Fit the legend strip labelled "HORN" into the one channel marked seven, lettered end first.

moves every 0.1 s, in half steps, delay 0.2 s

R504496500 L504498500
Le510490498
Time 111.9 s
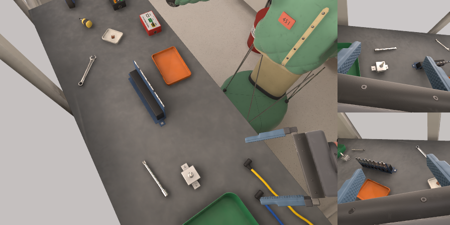C567 R459617441457535417413508548110e496713533 L534611264412547495485481597110e671671243

Le526468494
Le542452491
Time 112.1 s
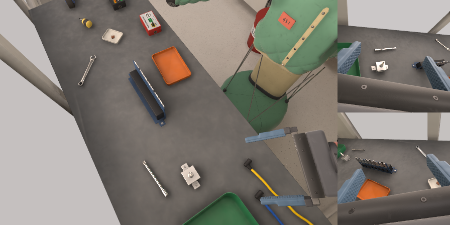C567 R459617441457535417413508548110e496713533 L534611264412548495485481597110e671671243

Le538448493
R502496499 Le541448494
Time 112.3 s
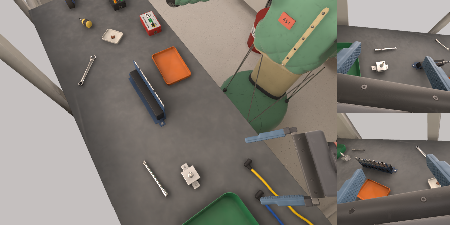C567 R459617441457535417413508548110e496713533 L534611264412548495484481597110e674667243

Le535450496
Le532452498
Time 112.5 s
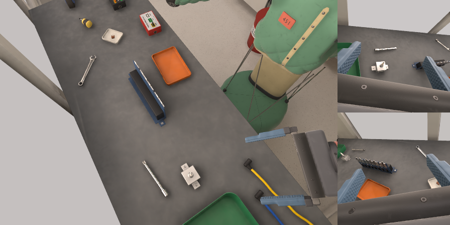C567 R459617441457535417413508548110e496713533 L534611264412548495484481597110e679661242

Le528454499
Le526456500
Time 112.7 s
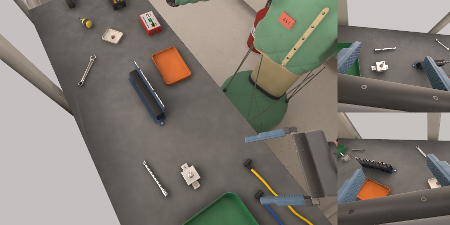C567 R459617441457535417413508548110e496713533 L534611264412548495484481597110e683656241

Le529450501
Le522454502
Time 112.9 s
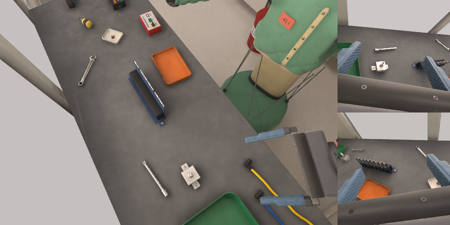C567 R459617441457535417413508548110e496713533 L534611264412548495484481597110e686651241

hold
Le499492498
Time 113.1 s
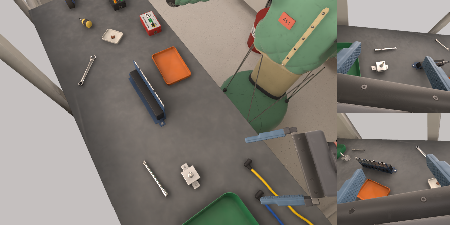C567 R459617441457535417413508548110e496713533 L534611264412548495484481597110e690645241

hold
hold
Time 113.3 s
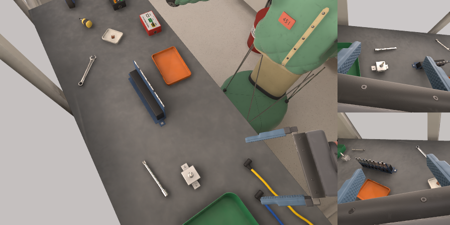C567 R459617441457535417413508548110e496713533 L534611264412548495485481597110e692642242

hold
L490502517499498498460
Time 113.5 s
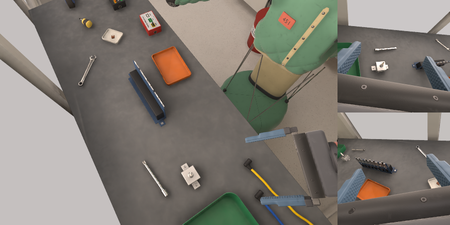C567 R459617441457535417413508548110e496713533 L534611264412548495485481597110e692641242

L473510535498496496460
L457518557499492492460
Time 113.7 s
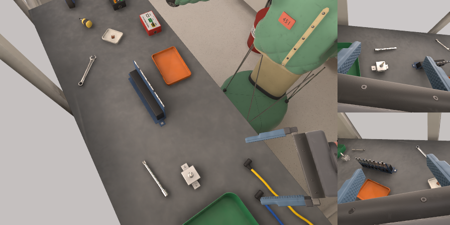C567 R459617441457535417413508548110e496713533 L534611264412548495484481597110e692641242

L447526570498490490460e406488493
R503498501 L440528579497490488460e396482495
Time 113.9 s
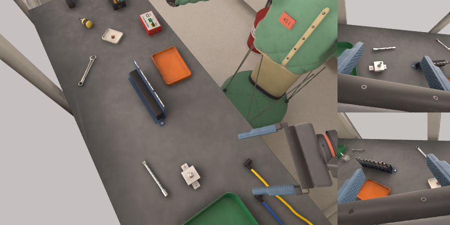C567 R459617441457535417413508548110e496713533 L530612269413549493482482597091e688641241

L440530581497488488460e393482499
L443534578498488490477
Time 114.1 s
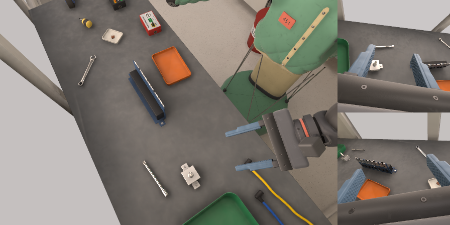C567 R458617441457535417413508548110e496713533 L524616277416553490478483596053e679639240

L443536578498488490500
L443536578497490488500
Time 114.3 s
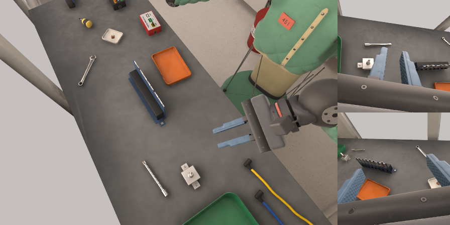C567 R459617441457535417413508548110e496713533 L517619285419556486473485595019e668637240

L443540578497490488500
L443542578497488488500
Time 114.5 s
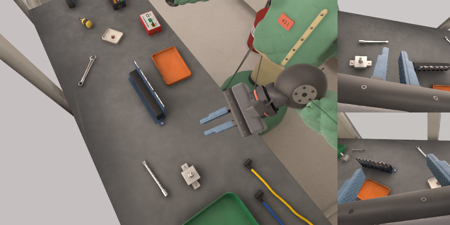C567 R459617441457535417413508548110e495712534 L511623294422559482469487594019e657636241

L444542575497488488500e385486530
L446544574497490488500
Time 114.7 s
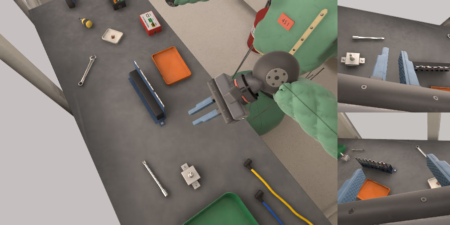C567 R459617441457535417413508548110e495712534 L504628302425563478464489593019e644635243

L449546571498490490500
L449552571498488490500
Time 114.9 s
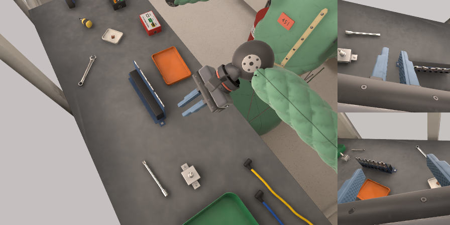C567 R458617441457535417413508548110e495712533 L498633310429566475460492591019e632633246

L447550570498490490500
L448556569497490488500
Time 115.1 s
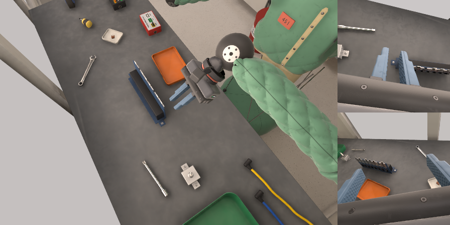C567 R459617441457535417413508548110e496712533 L492639318433569472456494590019e621633250

L453558565498490490500e409508551
L463556557498494494500
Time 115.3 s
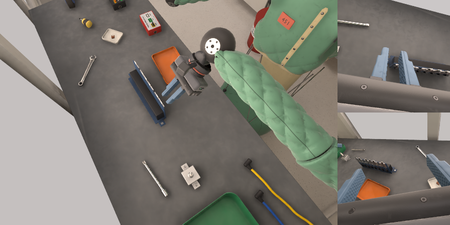C567 R458617441457535417413508548110e496712533 L486645325437571469453497588019e610633255

L471550545
L480542530
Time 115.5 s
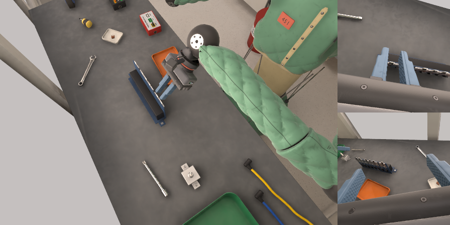C567 R458617441457535417413508548110e496712533 L480651332441573466449500586019e600634260

L490526517500500500500
L497510508
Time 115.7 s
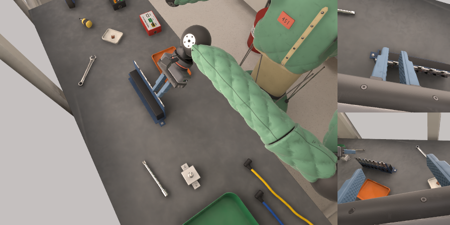C567 R459617441457535417413508548110e496712533 L477657336441573465449500586019e595635263

hold
L503498501
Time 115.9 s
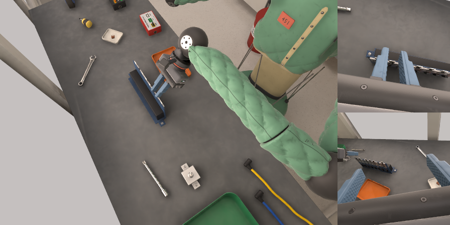C567 R459617441457535417413508548110e496712533 L476660338441573465449500586019e593637265

hold
hold
hold
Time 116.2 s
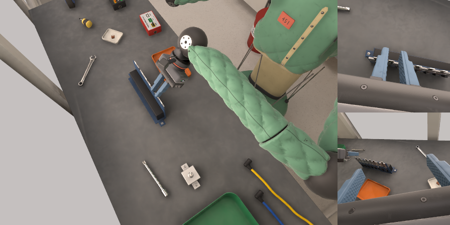C567 R459617441457535417413508548110e496712533 L476660338441573465449500586019e592638265

L504494498
L506494498
L506494500
hold
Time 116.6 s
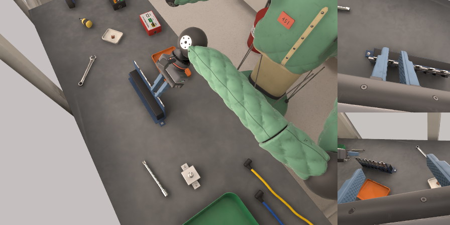C567 R459617441457535417413508548110e496712533 L476660338441573465449500586019e592638265

hold
hold
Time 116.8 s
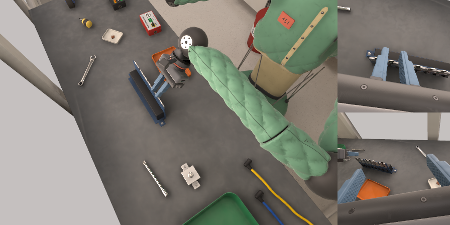C567 R459617441457535417413508548110e496712533 L476660338441573465449500586019e593637265

L500506500
L498514501
L500522500
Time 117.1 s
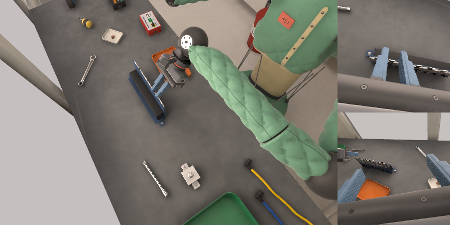C567 R459617441457535417413508548110e496712533 L476659338441573465449500586019e593637265

L503524501
L503522501
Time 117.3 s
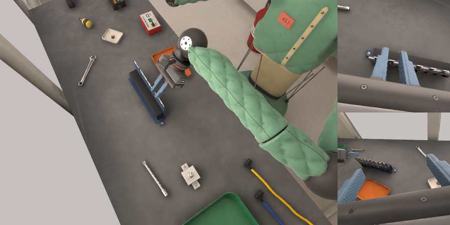C567 R459617441457535417413508548110e496712533 L476661338441573465449500586019e593638265

L502514499
L502508499
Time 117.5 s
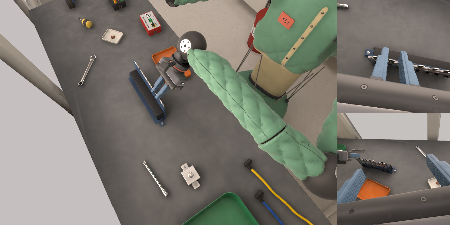C567 R459617441457535417413508548110e496712533 L476664338441573465449500586019e593640265

L503504501
hold
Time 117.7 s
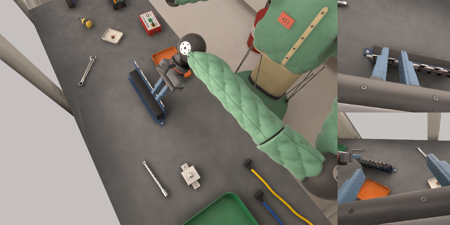C567 R459617441457535417413508548110e496712533 L476666338441573465449500586019e593641265

hold
hold
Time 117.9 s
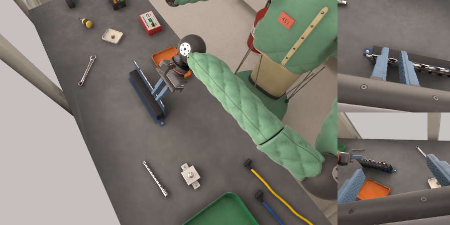C567 R459617441457535417413508548110e496712533 L476667338441573465449500586019e593642265

L504496498501500502481
hold
hold
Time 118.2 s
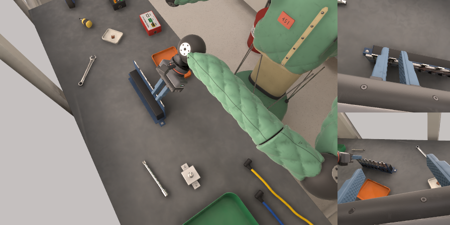C567 R459617441457535417413508548110e496712533 L476667338441573465449500586019e593642265

hold
hold
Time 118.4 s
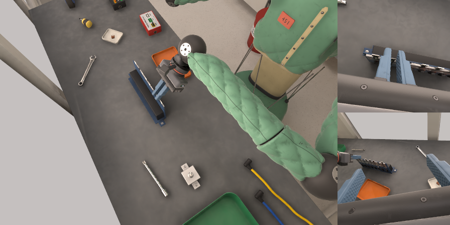C567 R459617441457535417413508548110e496712533 L476667338441573465449500586011e593642265

L503496501
L503488501
L503472501
L503456501
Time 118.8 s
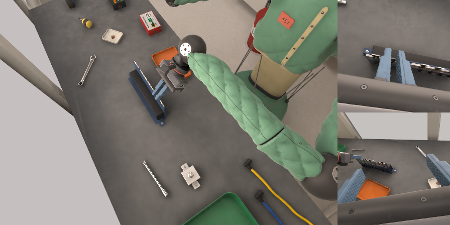C567 R459617441457535417413508548110e496712533 L476667338441573465449500586011e593642265

L503446501
L501450502
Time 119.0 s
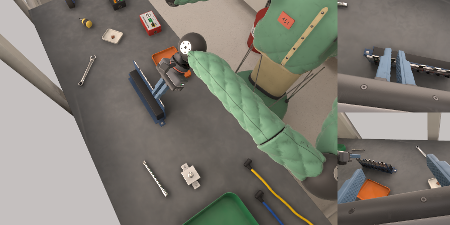C567 R459617441457535417413508548110e496712533 L476664338441573465449500586011e593641265

L499460507
L486476530e466484527
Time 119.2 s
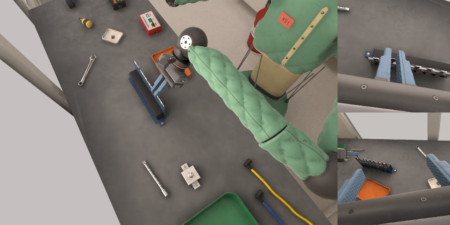C567 R459617441457535417413508548110e496712533 L476658338441573465449500586011e592638265

L465484562e438486549
L453492585e420492568
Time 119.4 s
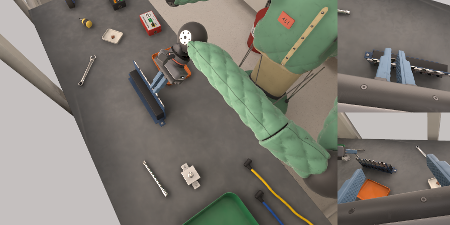C567 R459617441457535417413508548110e496712533 L475655339441573465449500586011e591636266

L450496592e421492572
R504496500 L450500592500500500500e420500579
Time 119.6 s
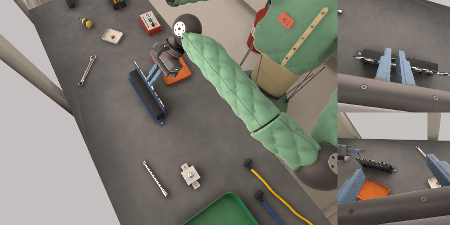C567 R459617441457535417413508548110e496712533 L470654347441573465449500586011e586634270

L450502592e423500582
L461508573495500498500
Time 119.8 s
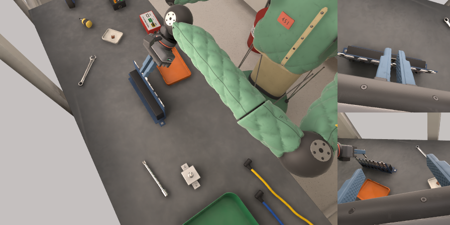C567 R458617441457535417413508548110e496712533 L464654357441573465449500586011e578633277

L478514546486500493500
L491514521484500492500
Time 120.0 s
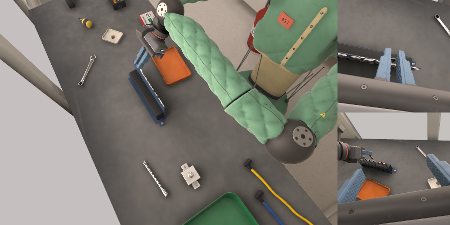C567 R459617441457535417413508548110e495712533 L459655366442573465449501586011e570632286

R504496498 L499512509489500494500
L501506502494500496500
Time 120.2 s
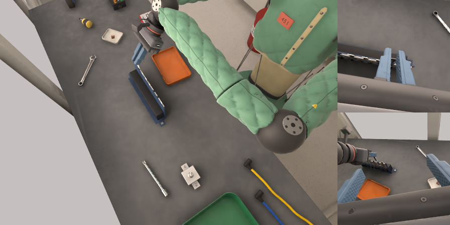C567 R459617441457535417413508548110e495712533 L456657370444573460449508586011e565630292

hold
hold
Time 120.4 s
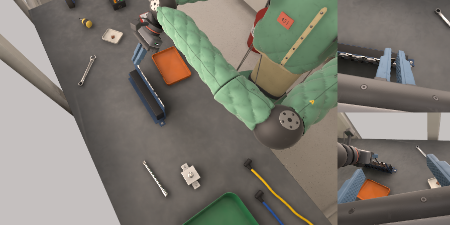C567 R459617441457535417413508548110e495712533 L456659371446573458449512585011e563629294

hold
L503498501
hold
R504496500 L503498501
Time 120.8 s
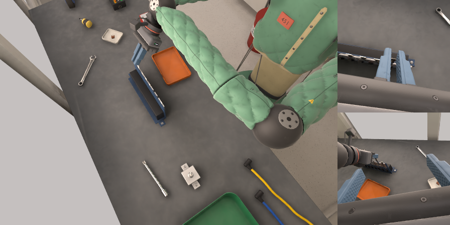C567 R459617441457535417413508548110e495712533 L456659371446573457449512585011e563629295

hold
hold
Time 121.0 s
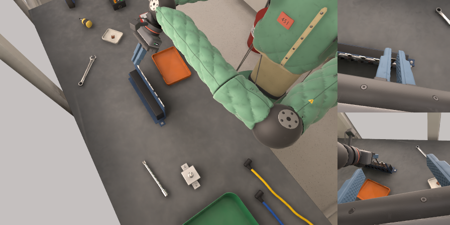C567 R459617441457535417413508548110e495712533 L456659371446573457449512585011e563629295

hold
L504500500498500501500
L504502500
L504504500
